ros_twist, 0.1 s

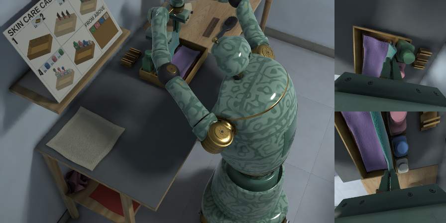R 589 -288 166, 0 0 -100, 100 0 0, 5. L 589 -109 168, 0 0 -100, 100 0 0, 5. Base. Camera -74 1078 1481, 28 -54 -79, -88 -47 1

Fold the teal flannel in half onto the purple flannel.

right_twist: {linear: {x: -0.028, y: 0.001, z: -0.018}, angular: {x: 0.00, y: 0.00, z: 0.00}}
right_gripper: {position: 0.000}
left_twist: {linear: {x: -0.030, y: 0.000, z: -0.021}, angular: {x: 0.00, y: 0.00, z: 0.00}}
left_gripper: {position: 0.000}
cmd_vel: {linear: {x: 0.000, y: 0.000}, angular: {z: 0.00}}
